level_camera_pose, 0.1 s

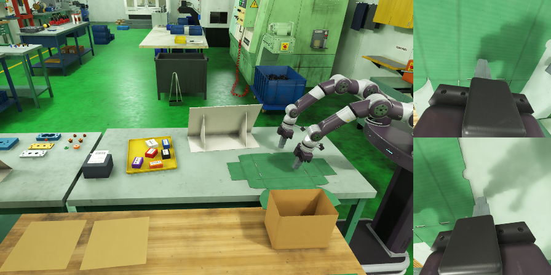R 454 810 1357, -13 99 -1, -11 0 99, 0. L 481 810 1151, -19 97 15, -7 -16 98, 0. Base. Camera 1695, 1 49 87, 100 -2 0
R613703589487599499489500599000 L620702538481597515493484598000 B500500500

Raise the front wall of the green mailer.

R612707588492600499489501599000 L618707537
